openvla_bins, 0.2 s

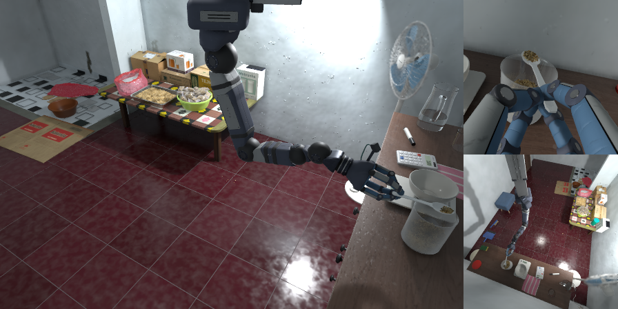R 486 110 902, 83 46 -32, -54 80 -24, 0, tips 0 -3 143, 7 0 145, -4 6 145, -9 -1 145. Base. Camera 1172, 2 -81 -59

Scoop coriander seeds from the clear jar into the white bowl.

127 127 128 123 131 123 0 128 128 128 128 128 128 128 128 128 128 128 128 128 128 128
